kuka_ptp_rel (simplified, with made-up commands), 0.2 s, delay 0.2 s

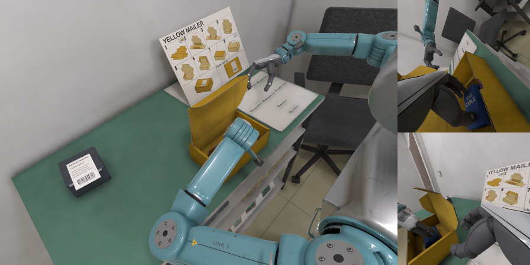R joints 98 62 -91 82 152 -55 -16, 556 -225 940, -36 73 -57, 88 48 6, 45, tips 15 17 125, 21 77 125, 4 77 125. L joints 74 25 -69 120 42 -71 3, 498 -12 860, 41 5 -91, -26 96 -6, 45, tips 15 -16 124, 21 -77 125, 4 -76 125. Torso joints 190. Base. Camera 179 416 1471, 52 -45 -73, -70 -71 -6

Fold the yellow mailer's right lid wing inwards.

R: PTP_REL {A1 -3.41, A2 1.37, A3 4.41, A4 6.40, A5 -4.33, A6 3.56, A7 4.24}
R: GRIP(45.2)
L: PTP_REL {A1 0.15, A2 -0.13, A3 0.03, A4 -0.08, A5 0.09, A6 -0.12, A7 0.00}
L: GRIP(44.9)
SET_torso({t1 -0.8})
